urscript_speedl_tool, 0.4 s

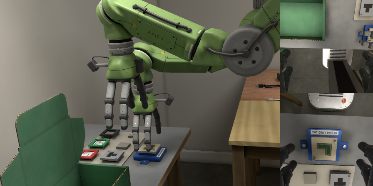R -15 432 1051, 0 100 0, -27 0 -96, 116, tips 18 -65 147, 18 67 147, -18 68 147, -18 -68 147. L -55 278 845, 0 100 0, 33 0 94, 126, tips 18 74 147, 18 -74 147, -18 -74 147, -18 74 147. Base. Camera 495, -2 26 96, 100 9 0

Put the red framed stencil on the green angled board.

speedl(in_tool([-0.241, 0.025, 0.012, 0.00, 0.00, -1.77]), a=5) # right
rq_move(63) # right
set_thumb([0.000, 0.015, 0.001]) # right
set_index([0.000, -0.020, 0.001]) # right
set_middle([0.000, -0.025, 0.001]) # right
set_ring([0.000, 0.025, 0.001]) # right
speedl(in_tool([0.003, -0.001, 0.001, 0.00, 0.00, 0.00]), a=5) # left
rq_move(0) # left
set_thumb([0.000, 0.000, 0.000]) # left
set_index([0.000, 0.000, 0.000]) # left
set_middle([0.000, 0.000, 0.000]) # left
set_ring([0.000, 0.000, 0.000]) # left
set_base([0.000, 0.000, 0.000])
